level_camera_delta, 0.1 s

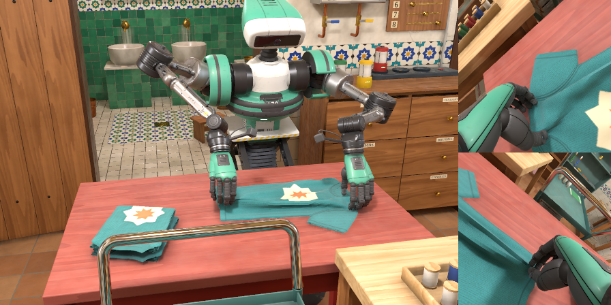R -9 599 1170, 0 100 3, 16 3 -99, 0, tips 15 44 122, 19 59 125, 4 57 125, -12 53 122, -28 54 109. L 348 621 1205, -4 97 24, -16 -24 96, 51, tips 15 -15 124, 21 -81 125, 4 -81 125, -13 -80 122, -28 -82 109. Base. Camera 644, -1 36 93, 100 1 0

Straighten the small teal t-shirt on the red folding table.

R500500500t503522489i500483493m500492497r500500500l500501500 L502501496500500500504t500501500i500498500m500498500r500499500l500499500
